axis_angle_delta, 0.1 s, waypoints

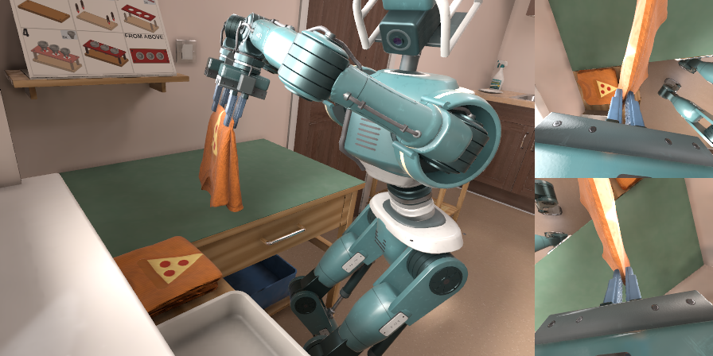R 453 -191 310, 26 4 -97, 96 13 26, 7. L 430 -38 310, 27 5 -96, -96 -12 -27, 7. Base. Camera 500 765 516, -19 -90 -39, -98 17 7

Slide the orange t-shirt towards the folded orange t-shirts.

right position: 0.0 0.0 0.0; rotation: 0.25 0.86 0.45 0.4; gripper: 0.5
left position: 0.0 0.0 0.0; rotation: 0.22 0.10 0.97 0.1; gripper: 0.6
base: 0.0 0.0 -1.0
